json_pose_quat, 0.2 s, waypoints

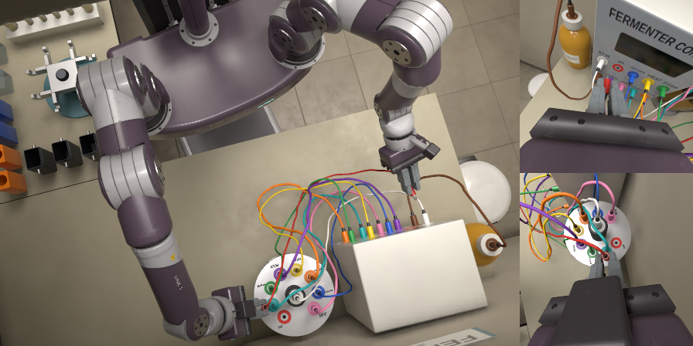R 563 -131 311, 26 51 -82, 96 -23 16, 12. L 464 303 250, 78 1 -63, 6 -100 5, 12. Base. Camera 438 -78 1343, -13 6 -99, 41 91 0
{"right": {"position": [0.563, -0.131, 0.311], "rotation": [0.120, -0.733, -0.610, -0.277], "gripper": 0.012}, "left": {"position": [0.464, 0.303, 0.250], "rotation": [0.010, 0.901, 0.037, 0.431], "gripper": 0.012}, "base": [0.000, 0.000, 0.000]}

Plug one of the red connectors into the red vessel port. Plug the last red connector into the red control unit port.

{"right": {"position": [0.607, -0.119, 0.315], "rotation": [0.199, -0.702, -0.630, -0.266], "gripper": 0.000}, "left": {"position": [0.485, 0.291, 0.239], "rotation": [0.019, 0.903, -0.041, 0.427], "gripper": 0.000}}
